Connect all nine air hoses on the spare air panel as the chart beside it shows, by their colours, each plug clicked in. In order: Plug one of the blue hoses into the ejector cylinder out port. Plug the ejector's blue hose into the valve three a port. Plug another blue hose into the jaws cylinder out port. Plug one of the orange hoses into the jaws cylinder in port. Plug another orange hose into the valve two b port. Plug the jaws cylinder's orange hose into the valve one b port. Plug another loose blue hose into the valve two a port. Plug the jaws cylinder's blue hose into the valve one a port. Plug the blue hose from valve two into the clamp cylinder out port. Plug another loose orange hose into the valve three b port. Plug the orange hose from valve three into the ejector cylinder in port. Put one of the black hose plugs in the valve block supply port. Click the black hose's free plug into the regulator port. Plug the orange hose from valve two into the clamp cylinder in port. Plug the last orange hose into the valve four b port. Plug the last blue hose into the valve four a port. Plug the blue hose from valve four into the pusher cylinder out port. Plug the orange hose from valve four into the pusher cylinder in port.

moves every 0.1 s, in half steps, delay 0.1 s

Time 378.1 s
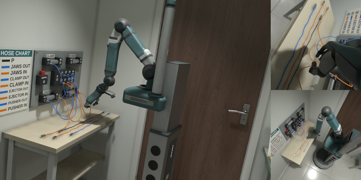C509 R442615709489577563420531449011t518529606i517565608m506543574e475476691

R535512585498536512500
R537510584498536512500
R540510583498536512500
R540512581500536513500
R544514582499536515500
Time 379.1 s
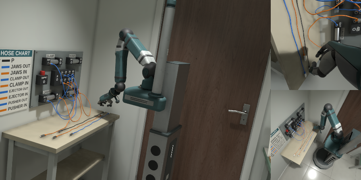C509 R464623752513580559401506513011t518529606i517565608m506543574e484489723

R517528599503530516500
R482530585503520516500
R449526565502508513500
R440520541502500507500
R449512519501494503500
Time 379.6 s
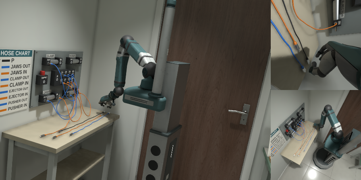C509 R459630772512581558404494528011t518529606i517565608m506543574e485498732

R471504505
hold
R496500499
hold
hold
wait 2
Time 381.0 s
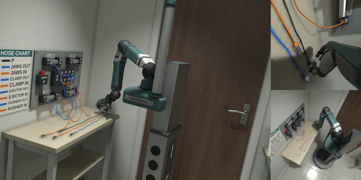C509 R454640776511581558404493528011t518529606i517565608m506543574e481509735

R506526515500502500500
R506512519500504500500
R508506522500504500500
R507506523500504500500
R506508519500504500500
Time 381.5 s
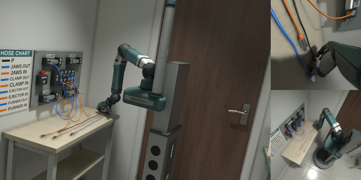C509 R456644781513581558405493531011t518529606i517565608m506543574e483513738

R504506512
hold
Rt500499501
hold
Rt501504501i501495500
Rt501504501
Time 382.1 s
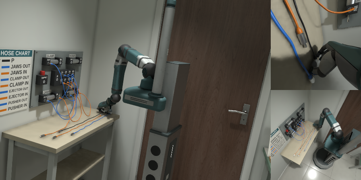C509 R457644783514581558406493532010t517529606i517565608m506543574e483514739

Ri501495500
Rt501503500i501495500
Ri500495500
Ri500497500
Rt501502498i501496497m500500499
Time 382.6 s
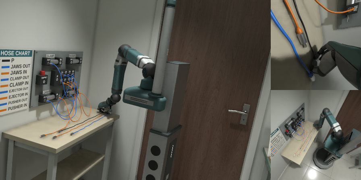C509 R457644783514580558406493532003t517533606i518558609m506543574e483514739

Rt502508495i502491494m500500497
Rt502512493i503487491
Ri502488493m500500497
Rt502513493i503486492m500500497
Rm500500497
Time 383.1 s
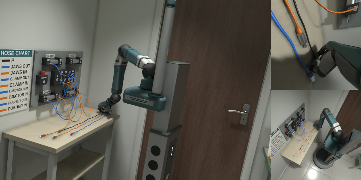C509 R457644783514581558406493532002t517534606i519558608m506543570e483514739

Rt502513493m500500497
Rm499496501
Rm499496501
hold
Rm500497502
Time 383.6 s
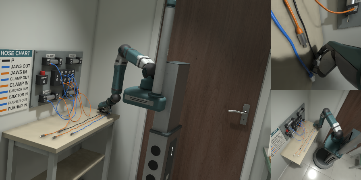C509 R457644783514581558406493532000t517534606i519558608m506540569e483514739

Rm500498503
Rm500498503
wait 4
R508494496
R516484491500502500500
R525468483
R528454473501500498500
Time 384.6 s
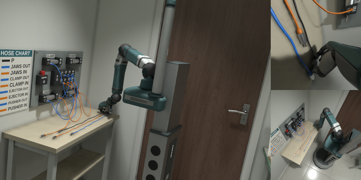C509 R459642781514581558406493533000t518534606i519558608m506537572e485510738

R525440458501494492500
R517430442501484485500
R501428435500478481500
R487432432499472478500
R476440433501470479500
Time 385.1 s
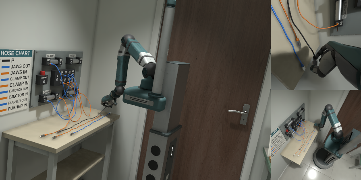C509 R463624767515578560402504521000t518534606i519558608m506537572e487489727

R469446435502468482500
R464452437502468482500
R462454439501468484500
R459456440501468484500
R456460441501468484500
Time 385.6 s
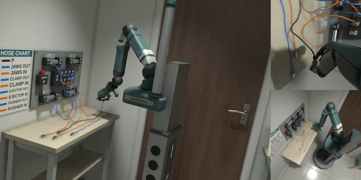C509 R454610750510575566403520491000t518534606i519558608m506537572e488474709

R454462442501466484500
R451464444503466486500
R451464444503468486500
R450464443503466486500
R447466444504466487500
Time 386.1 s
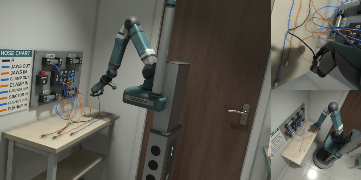C509 R441600735499572569414535462000t518534606i519558608m506537572e491466695

R446468446504468487500
R447468444504468487500
R445468444504466487500
R443468443504466487500
R441470444504468489500
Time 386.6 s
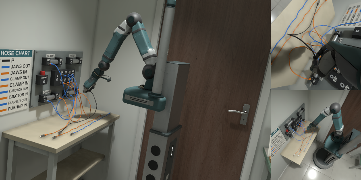C509 R427591721486570570435547440000t518534606i519558608m506537572e492463686

R438470445506468489500
R436470445506466487500
R436470445506466487500
R432470445506468487500
R431472449506470489500
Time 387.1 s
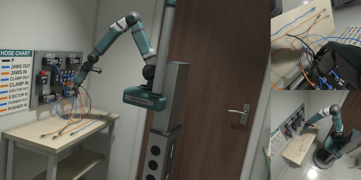C509 R409582707472568567463557427000t518534606i519558608m506537572e489464680

R431474456505474491500
R439482467502484494500
R454488480500492500500
R475494492
hold
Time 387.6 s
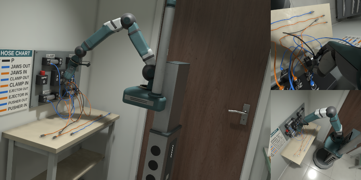C509 R393577698465568564479561424000t518534606i519558608m506537572e483467678

hold
hold
hold
hold
hold
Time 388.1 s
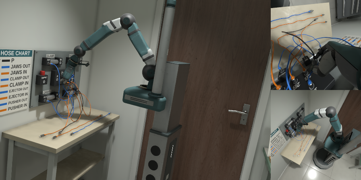C509 R393577698464568564479561424000t518534606i519558608m506537572e483467678

hold
hold
hold
hold
R486502504501500498500
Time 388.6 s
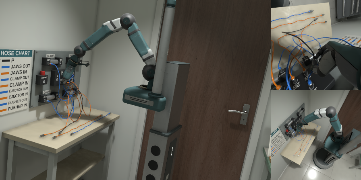C509 R393577698464568564479561424000t518534606i519558608m506537572e483467678

R474504508
R468506513
R468506513
R476502509
R484502505
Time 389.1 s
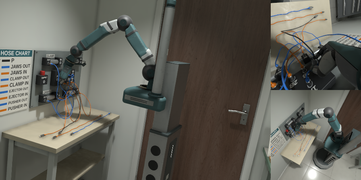C509 R386578700465568564479561424000t518534606i519558608m506537572e477471679

R488500504
R492500504
R493500502
R493500502
hold
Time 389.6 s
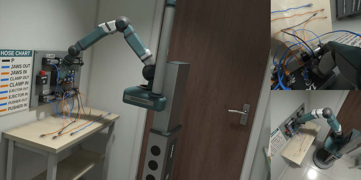C509 R383578701465568564479561424000t519534606i519557608m506537572e476473679

R495500503
R493500502
hold
hold
hold
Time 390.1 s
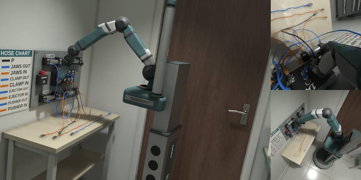C509 R383578701465568564479561424000t520534606i519557608m506537572e476473679

hold
R502500501
R507500498
R507502498
R502504501
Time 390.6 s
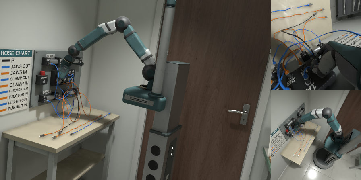C509 R384578701465568564479561424000t520534606i519557608m506537572e476472679

R497504503
R492502504
R493500502
R496500501
hold
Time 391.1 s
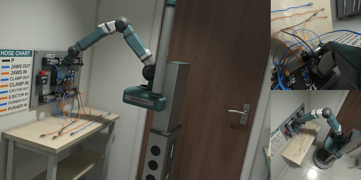C509 R383579702465568565479562424000t520534606i519557608m506537572e475473679

hold
R502500501
R505498497
R506496496
R501492496
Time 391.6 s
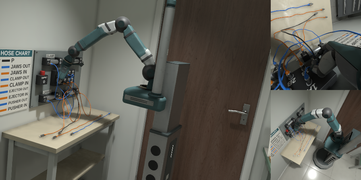C509 R384579701465568564479561424000t520534606i519557608m506537572e476472679

R496494499
R494498500
R493500502
R495500503
hold
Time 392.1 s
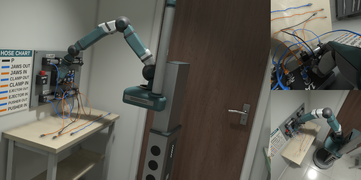C509 R383578701465568564479561424000t520534606i519557608m506537572e476473679

R497500501
hold
hold
hold
hold
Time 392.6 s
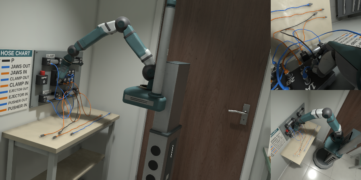C509 R383578701465568564479562424000t520534606i519557608m506537572e476473679

Rt499508497i501493497m501506501
R496498501t500515492i503486492m501505500
R492498504t501522487i504481487m501503498
R490498505m500500497
R488498504500500500500m500500497
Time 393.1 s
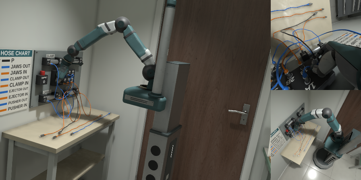C509 R382578702465568565479562424000t520535606i519558608m507541571e475473679

R485498506m500500497
Ri504480486m500500497
hold
R496498501m500500497
R500498500
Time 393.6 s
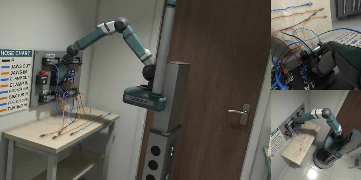C509 R382578702465568564480562424000t521535606i519558608m507541567e475474680

hold
Rm500501499
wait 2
Rt500519488i504482488m500501500
Rt499511494i502490494m500501504
Rt498500498i500501498m500501508
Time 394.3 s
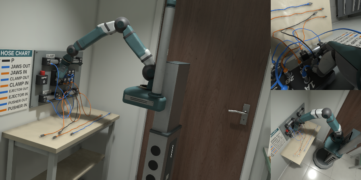C509 R382578702465568565479562424000t520535607i518558608m507543565e475473679

Rt497496500i499505500m500501508
Rt497496500i499505500m500501506
Rt498496501i499504500m500500502
R500502500t498497501i500501500m500500501
hold
R504502499
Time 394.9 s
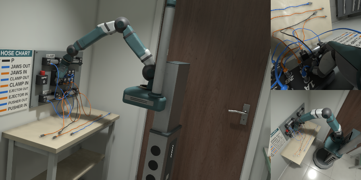C509 R382578702465568565479562424008t517530607i518563608m507543574e475473679

R509500497
R513500494
R513500494
R509500497t501500500
R507500498t501501500
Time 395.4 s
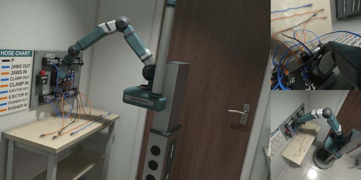C509 R384578701465568564479561424008t516530607i518563608m507543574e477472679

hold
hold
hold
R500502500t500505500i500495500
hold
Ri500495500
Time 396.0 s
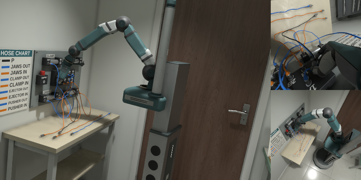C509 R385578701465568564479561424005t517533607i518561608m507543574e477472679

Rt501498499i501495500
R500500500i500499500
Rt501503498i501496498m500500499
R497498503t501508496i501494496m500500497
R495496503t501509496i502493496
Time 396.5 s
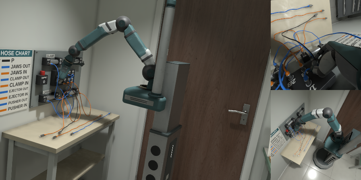C509 R385578701465568564479561424002t518533606i519556608m507543573e477472679

R493496502t501509496i502492496m500500497
R491498503t500510495i501491495m500500497
Rt500510495m500500497
Rm500500497
Rt500511494m500500497
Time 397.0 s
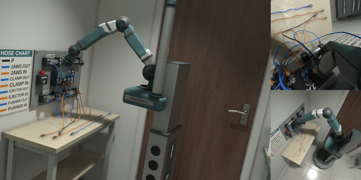C509 R384578701465568564480562424002t519533607i519556607m507544568e476472679

hold
Rm500500497
hold
Rt500512493i502490495m500501498
R491496503t501518490i503485492
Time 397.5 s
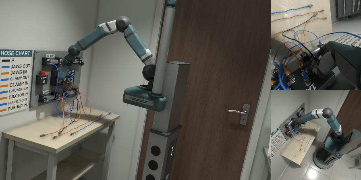C509 R384578701465568564480562424002t519533607i519556607m507544564e476472679

R486496504500500500500t501519489i503484491m500501499
R484496505
R481498506t501519488
R478498508
R478496509
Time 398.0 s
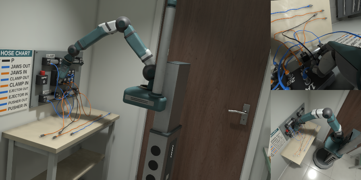C509 R384578701466568564480562424002t520533607i520555605m507545563e476473679

R481496506
R485498506
R488498504
hold
hold
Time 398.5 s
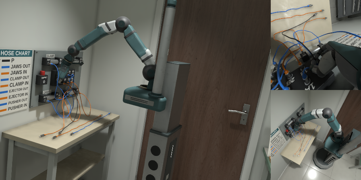C509 R384578701465568564480562424002t521533608i520555605m507545563e476473679

hold
R485496506
R483496507
R480496508
R477494511
R474494514
hold
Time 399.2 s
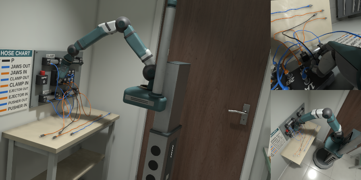C509 R383578701466568564480562424002t521533607i520555604m507545563e475473679

hold
R477498513
R475500513
R475502511
hold
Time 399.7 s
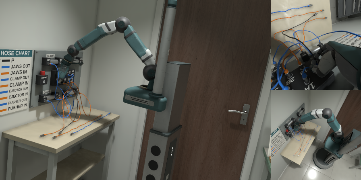C509 R383578701465568564480562424002t521533607i520555604m507545563e475473679

R476498509
R477496507
R477494507
R477490507
R478492508
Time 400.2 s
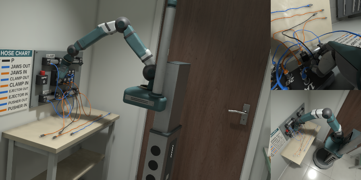C509 R383578701465568564480562424002t522533607i520555604m507545563e475473679

R482496509
R485496508
R487496506
hold
hold
